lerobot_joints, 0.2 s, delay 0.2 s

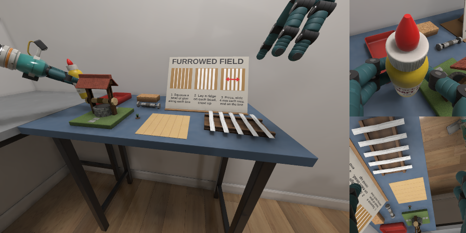R joints 84 84 -39 121 104 -88 -94, 436 -223 1010, 13 23 -96, -90 44 -1, 126, tips 0 -75 146, 12 74 147, -12 74 147. L joints 112 73 -125 67 -154 -39 -15, 693 315 920, 57 -65 -50, -74 -67 4, 36, tips 0 27 145, 12 -26 146, -12 -28 146. Torso joints 424. Base. Head -5 25. Camera 194 -8 989, 90 -8 -42, -9 -100 0
{"right_j1.pos": 83.8, "right_j2.pos": 84.4, "right_j3.pos": -39.1, "right_j4.pos": 121.2, "right_j5.pos": 104.5, "right_j6.pos": -88.4, "right_j7.pos": -93.7, "right_grip.pos": 100, "right_thumb_x.pos": 0.0, "right_thumb_y.pos": -74.9, "right_thumb_z.pos": 145.6, "right_index_x.pos": 11.5, "right_index_y.pos": 73.7, "right_index_z.pos": 146.7, "right_middle_x.pos": -11.5, "right_middle_y.pos": 73.7, "right_middle_z.pos": 146.7, "left_j1.pos": 111.7, "left_j2.pos": 72.9, "left_j3.pos": -125.2, "left_j4.pos": 67.2, "left_j5.pos": -153.5, "left_j6.pos": -38.9, "left_j7.pos": -14.6, "left_grip.pos": 29, "left_thumb_x.pos": 0.0, "left_thumb_y.pos": 26.5, "left_thumb_z.pos": 144.9, "left_index_x.pos": 11.5, "left_index_y.pos": -25.7, "left_index_z.pos": 146.3, "left_middle_x.pos": -11.5, "left_middle_y.pos": -27.9, "left_middle_z.pos": 146.4, "t1.pos": 423.7, "forward.pos": 0.0, "left.pos": 0.0, "turn_left.pos": 0.0, "pan.pos": -5.3, "tilt.pos": 24.8}

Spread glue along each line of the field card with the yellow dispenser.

{"right_j1.pos": 83.8, "right_j2.pos": 84.5, "right_j3.pos": -39.1, "right_j4.pos": 121.2, "right_j5.pos": 104.5, "right_j6.pos": -88.3, "right_j7.pos": -93.7, "right_grip.pos": 100, "right_thumb_x.pos": 0.0, "right_thumb_y.pos": -74.9, "right_thumb_z.pos": 145.6, "right_index_x.pos": 11.5, "right_index_y.pos": 73.6, "right_index_z.pos": 146.8, "right_middle_x.pos": -11.5, "right_middle_y.pos": 73.6, "right_middle_z.pos": 146.8, "left_j1.pos": 108.3, "left_j2.pos": 69.2, "left_j3.pos": -126.3, "left_j4.pos": 64.5, "left_j5.pos": -156.4, "left_j6.pos": -38.2, "left_j7.pos": -18.5, "left_grip.pos": 17, "left_thumb_x.pos": 0.0, "left_thumb_y.pos": 14.7, "left_thumb_z.pos": 141.5, "left_index_x.pos": 11.5, "left_index_y.pos": -17.9, "left_index_z.pos": 144.4, "left_middle_x.pos": -11.5, "left_middle_y.pos": -17.7, "left_middle_z.pos": 144.4, "t1.pos": 423.8, "forward.pos": -0.3, "left.pos": -0.1, "turn_left.pos": 0.0, "pan.pos": -5.2, "tilt.pos": 24.8}
